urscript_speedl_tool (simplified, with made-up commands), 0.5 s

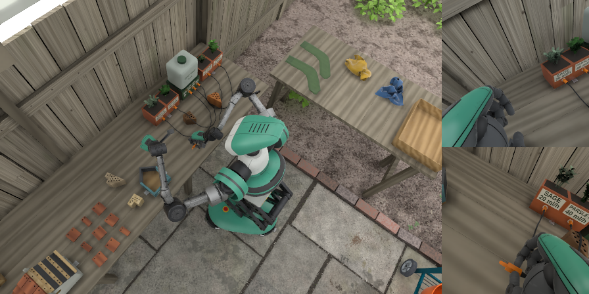R -31 1627 754, -13 97 -21, -84 1 55, 0, tips 18 36 106, 18 58 108, 7 45 63, -10 41 57, -22 42 51. L -229 1373 635, 15 97 18, 79 -1 -61, 17, tips 17 -25 106, 17 -70 108, 6 -43 74, -10 -40 66, -22 -39 60. Base. Camera 1678, 7 91 42, 100 -8 0

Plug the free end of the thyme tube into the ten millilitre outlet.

right: speedl(in_tool([-0.062, 0.058, -0.089, -0.18, -0.02, 0.59]), a=5)
right: rq_move(255)
right: set_thumb([0.000, 0.000, 0.000])
right: set_index([0.000, 0.000, 0.000])
right: set_middle([0.000, 0.000, 0.000])
right: set_ring([0.000, 0.000, 0.000])
right: set_little([-0.001, 0.000, -0.002])
left: speedl(in_tool([0.000, 0.000, 0.000, 0.00, 0.00, 0.00]), a=5)
left: rq_move(210)
left: set_thumb([0.000, 0.000, 0.000])
left: set_index([0.000, 0.000, 0.000])
left: set_middle([0.000, 0.000, 0.000])
left: set_ring([0.000, 0.000, 0.000])
left: set_little([0.000, 0.000, 0.000])
set_base([0.000, 0.000, 0.000])
